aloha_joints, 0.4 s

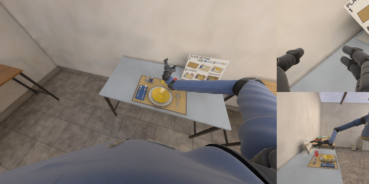R joints 64 40 -107 95 56 -66 -166, 971 -279 255, 94 -28 -20, -34 -65 -68, 95, tips 0 -60 177, 15 58 178, -15 58 178. Torso joints 867. Base. Head 4 55. Camera 128 -2 911, 57 5 -82, 7 -100 0
[1.122, 0.706, -1.868, 1.661, 0.972, -1.155, -2.897, 0.63, 0.000, -0.060, 0.177, 0.015, 0.058, 0.178, -0.015, 0.058, 0.178, 0.867, 0.000, 0.000, 0.000, 0.075, 0.964]

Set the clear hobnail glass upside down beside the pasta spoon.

[1.204, 0.505, -2.087, 1.375, 0.637, -1.458, -2.773, 0.63, 0.000, -0.060, 0.177, 0.015, 0.058, 0.178, -0.015, 0.058, 0.178, 0.867, 0.000, 0.000, -0.001, 0.073, 0.964]
